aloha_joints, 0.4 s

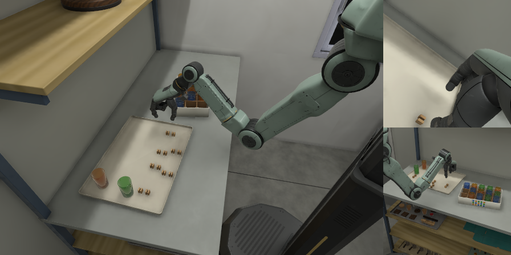R joints -11 22 106 15 -93 -15, 643 180 117, -1 4 -100, 85 53 1, 37, tips 20 18 149, 20 94 150, 8 53 90, -13 48 80. Torso joints 632. Base. Camera -2 673 817, 50 -52 -69, -72 -70 1
[-0.186, 0.385, 1.852, 0.258, -1.623, -0.267, 0.32, 0.020, 0.018, 0.149, 0.020, 0.094, 0.150, 0.008, 0.053, 0.090, -0.013, 0.048, 0.080, 0.632, 0.000, 0.000, 0.000]

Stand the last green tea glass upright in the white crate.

[-0.383, 0.360, 1.890, 0.174, -1.606, -0.097, 0.32, 0.020, 0.018, 0.149, 0.020, 0.095, 0.150, 0.008, 0.053, 0.090, -0.013, 0.048, 0.079, 0.632, 0.000, 0.000, 0.000]
